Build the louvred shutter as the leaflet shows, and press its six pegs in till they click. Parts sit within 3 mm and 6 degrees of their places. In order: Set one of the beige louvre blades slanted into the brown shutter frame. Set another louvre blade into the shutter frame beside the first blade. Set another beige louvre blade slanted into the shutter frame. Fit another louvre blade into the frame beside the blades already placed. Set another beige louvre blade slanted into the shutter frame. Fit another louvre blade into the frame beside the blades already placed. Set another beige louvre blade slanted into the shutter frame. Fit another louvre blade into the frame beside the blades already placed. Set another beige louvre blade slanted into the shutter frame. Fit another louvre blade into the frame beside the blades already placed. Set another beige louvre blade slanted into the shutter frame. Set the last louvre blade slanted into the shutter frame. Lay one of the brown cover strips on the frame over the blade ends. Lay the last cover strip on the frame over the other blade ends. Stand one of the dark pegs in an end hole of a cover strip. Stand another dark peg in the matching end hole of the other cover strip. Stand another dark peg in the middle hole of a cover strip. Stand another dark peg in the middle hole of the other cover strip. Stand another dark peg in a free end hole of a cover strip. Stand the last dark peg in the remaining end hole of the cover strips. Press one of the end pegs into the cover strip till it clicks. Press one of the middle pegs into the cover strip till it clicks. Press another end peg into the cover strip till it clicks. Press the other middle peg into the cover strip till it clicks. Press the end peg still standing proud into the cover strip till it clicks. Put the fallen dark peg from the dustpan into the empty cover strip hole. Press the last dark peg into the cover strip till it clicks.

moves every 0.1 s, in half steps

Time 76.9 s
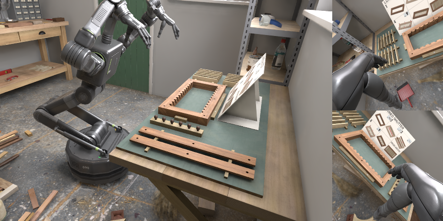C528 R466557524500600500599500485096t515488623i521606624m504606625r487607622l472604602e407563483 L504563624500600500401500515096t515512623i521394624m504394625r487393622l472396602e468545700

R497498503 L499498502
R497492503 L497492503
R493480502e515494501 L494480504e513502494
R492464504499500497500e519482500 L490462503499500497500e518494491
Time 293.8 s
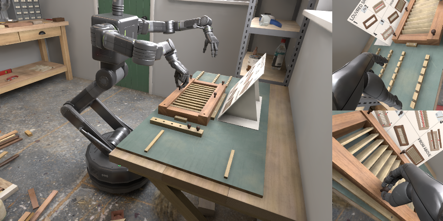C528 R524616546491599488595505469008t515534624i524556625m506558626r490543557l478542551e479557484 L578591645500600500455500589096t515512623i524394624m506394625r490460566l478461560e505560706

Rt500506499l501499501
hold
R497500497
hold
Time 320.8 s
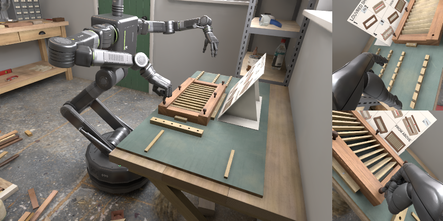C528 R502615496510599504599490494000t521544580i518545623m506543574r490540566l478539559e404555460 L577591645500600500455500589096t515512623i524394624m506394625r490460566l478461560e505560706

R494534498
R496528499i499504501
R494532500i499504501
R494536500
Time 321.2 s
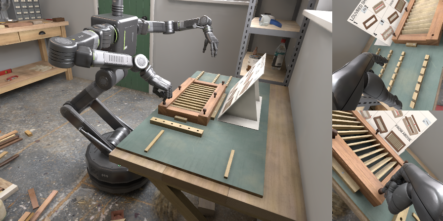C528 R503616496511599504599489494000t521544580i518544623m506543574r490540566l478539559e404555460 L577591645500600500455500589096t515512623i524394624m506394625r490460566l478461560e505560706

R492538499i499505502
hold
hold
R489514501i499507503
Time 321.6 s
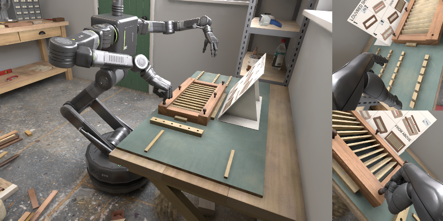C528 R503616496512599504599489494000t521544580i518543622m506543574r490540566l478539559e405555460 L577591645500600499455500589096t515512623i524394624m506394625r490460566l478461560e505561706

R490492503i499508503
R503470516i499506502
R517452536i499505501
R528462567500498500500i500501500e566498493
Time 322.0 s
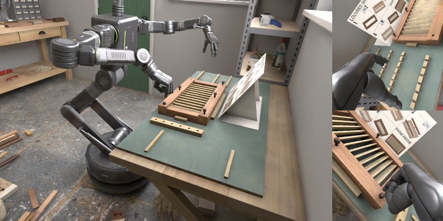C528 R504610501509600505599491494000t521544580i517548625m506543574r490540566l478539559e407555459 L577591645500600500455500589096t515512623i524394624m506394625r490460566l478461560e505561706

R536482591i500499500e597500494
R543494602500498500500i500501500
R544498604500498500500i500501500
R544498604
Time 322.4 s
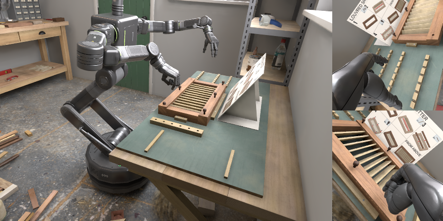C528 R513609522509600505600492496000t521544580i517548624m506543574r490540566l478539559e430556459 L578591645500600500455500589096t515512623i524394624m506394625r490460566l478461560e505560706

R542498604501498498500i500499500
R541498601i500498500e623510541
R539498596500498500500i500499500e616502549
R528510567i500501500e581508541
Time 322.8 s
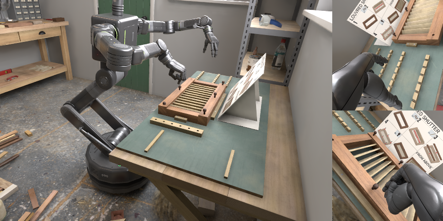C528 R522609542508600505600492497000t521544580i517547624m506543574r490540566l478539559e456558467 L578591645500600500455500589096t515512623i524394624m506394625r490460566l478461560e505560706

R513524536500498500500
R502530511
R497526501i500502501
R497524497i499502501
